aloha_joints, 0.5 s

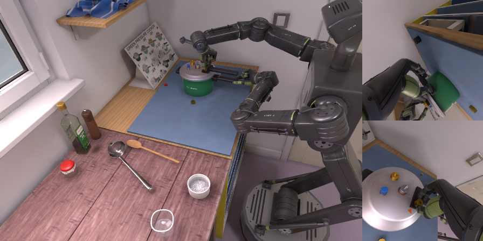R joints 104 18 -107 56 81 -113 131, 590 -250 188, 0 0 -100, -19 -98 0, 18, tips 15 29 124, 24 62 124, 7 61 125, -10 43 56, -22 42 51. L joints 62 -14 -90 95 0 -74 -19, 419 -254 115, 95 1 -30, 7 96 27, 23, tips 15 -28 124, 24 -64 125, 6 -67 126, -10 -43 56, -22 -42 51. Torso joints 446. Base. Camera 230 899 877, 32 -67 -67, -93 -37 -7
[1.086, -0.239, -1.579, 1.660, 0.009, -1.294, -0.325, 0.24, 0.015, -0.028, 0.124, 0.024, -0.064, 0.125, 0.006, -0.067, 0.126, -0.010, -0.043, 0.056, -0.022, -0.042, 0.051, 1.814, 0.311, -1.865, 0.972, 1.412, -1.979, 2.295, 0.18, 0.015, 0.029, 0.124, 0.024, 0.062, 0.124, 0.007, 0.061, 0.125, -0.010, 0.043, 0.056, -0.022, 0.042, 0.051, 0.446, 0.000, 0.000, 0.000]

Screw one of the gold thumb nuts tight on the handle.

[1.087, -0.239, -1.577, 1.661, 0.009, -1.297, -0.325, 0.08, 0.013, -0.036, 0.122, 0.023, -0.062, 0.125, 0.006, -0.058, 0.123, -0.010, -0.043, 0.055, -0.022, -0.042, 0.050, 1.956, 0.477, -1.995, 1.350, 1.366, -1.675, 1.958, 0.27, 0.015, 0.026, 0.124, 0.024, 0.068, 0.125, 0.007, 0.067, 0.125, -0.010, 0.043, 0.057, -0.022, 0.041, 0.053, 0.445, 0.000, 0.000, 0.000]
